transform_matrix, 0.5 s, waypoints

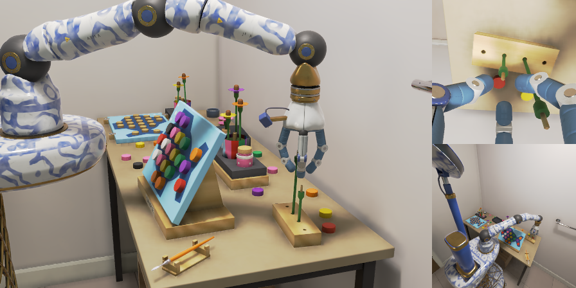R 610 -326 157, -1 0 -100, 43 90 0, 26, tips 0 -21 147, 18 11 146, -18 11 147. Base. Camera 146 -1253 535, 27 91 -30, 96 -29 -1
matrix: -0.903 0.429 -0.008 0.610 0.429 0.903 0.004 -0.326 0.009 0.000 -1.000 0.157; gripper: 0.026; thumb: 0.000 -0.021 0.147; index: 0.018 0.011 0.146; middle: -0.018 0.011 0.147
base: 0.000 0.000 0.000

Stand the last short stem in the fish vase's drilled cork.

matrix: -0.903 0.429 -0.005 0.613 0.429 0.903 0.013 -0.327 0.011 0.009 -1.000 0.138; gripper: 0.027; thumb: 0.000 -0.022 0.146; index: 0.019 0.011 0.146; middle: -0.019 0.010 0.147
